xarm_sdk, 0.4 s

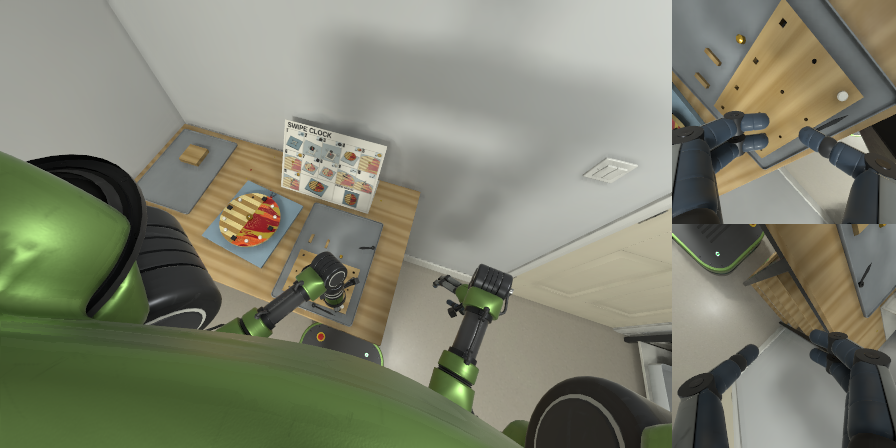R 384 -252 978, 24 35 -91, 52 74 42, 56, tips 0 -37 145, 12 36 147, -12 36 147. L 275 113 955, 25 22 -94, -72 -61 -34, 29, tips 0 23 129, 12 -22 130, -12 -22 130. Base. Camera 90 22 1828, 43 16 -89, 34 -94 0
right.set_servo_cartesian([384.0, -252.4, 978.0, 154.9, -0.1, 145.1])
right.set_gripper_position(375)
right.move_thumb(0.0, -36.8, 144.9)
right.move_index(11.5, 36.0, 146.7)
right.move_middle(-11.5, 36.0, 146.6)
left.set_servo_cartesian([274.6, 112.7, 955.1, -160.2, 0.3, -49.8])
left.set_gripper_position(193)
left.move_thumb(0.0, 23.2, 129.4)
left.move_index(11.5, -22.4, 130.2)
left.move_middle(-11.5, -22.4, 130.2)
base.move(0.0, 0.0, 0.0)

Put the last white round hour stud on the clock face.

right.set_servo_cartesian([384.5, -252.7, 977.7, 154.9, -0.1, 145.1])
right.set_gripper_position(376)
right.move_thumb(0.0, -36.9, 144.9)
right.move_index(11.5, 36.4, 146.7)
left.set_servo_cartesian([245.1, 54.1, 914.5, -161.8, 0.0, -49.8])
left.set_gripper_position(196)
left.move_thumb(0.0, 23.9, 129.5)
left.move_index(11.5, -22.9, 130.1)
left.move_middle(-11.5, -22.9, 130.0)
base.move(0.0, -0.1, 0.0)
